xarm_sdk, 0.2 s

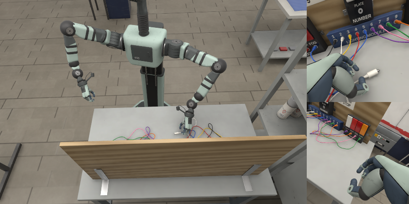R 403 -286 147, -11 41 -91, 97 26 0, 10, tips 14 24 91, 14 55 92, 5 37 62, -8 34 55. L 452 340 26, 27 -45 -85, -86 -50 0, 10, tips 14 -23 90, 14 -56 92, 5 -36 62, -8 -34 55. Base. Camera 1109 346 1247, -57 -16 -81, -24 97 -3
right.set_servo_cartesian([402.5, -286.2, 147.4, -179.9, -24.9, 105.1])
right.set_gripper_position(105)
right.move_thumb(14.2, 23.5, 90.7)
right.move_index(14.4, 55.1, 91.8)
right.move_middle(5.5, 36.9, 61.9)
right.move_ring(-8.4, 33.6, 55.2)
left.set_servo_cartesian([452.3, 340.1, 26.0, -179.7, -31.8, -60.0])
left.set_gripper_position(108)
left.move_thumb(14.4, -23.2, 90.4)
left.move_index(14.4, -55.6, 91.6)
left.move_middle(5.2, -36.4, 62.3)
left.move_ring(-8.2, -33.8, 55.2)
base.move(0.0, 0.0, 0.0)

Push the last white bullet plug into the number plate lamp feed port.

right.set_servo_cartesian([402.9, -286.2, 147.2, -179.8, -25.0, 105.0])
right.set_gripper_position(110)
right.move_thumb(14.3, 23.5, 90.7)
right.move_index(14.3, 54.9, 91.8)
right.move_middle(5.4, 36.7, 61.9)
right.move_ring(-8.4, 33.8, 54.6)
left.set_servo_cartesian([453.6, 340.1, 25.6, -179.7, -31.8, -60.0])
left.set_gripper_position(106)
left.move_thumb(14.5, -22.9, 90.6)
left.move_index(14.3, -55.3, 91.6)
left.move_middle(5.2, -36.5, 62.7)
left.move_ring(-8.1, -33.8, 55.1)
